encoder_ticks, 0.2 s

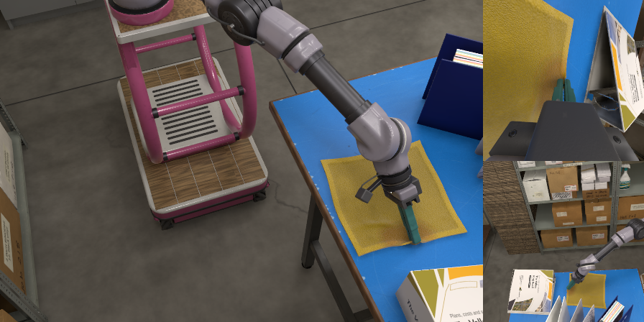R joints -25 82 4 32 -27 35 -64, 1081 307 895, 58 17 -80, 81 -2 58, 2. Camera 1466 -194 1912, -56 17 -81, 32 95 -3
1759,2981,2096,2413,1741,2445,1322,2

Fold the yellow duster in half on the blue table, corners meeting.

1760,3024,2103,2324,1739,2485,1290,0
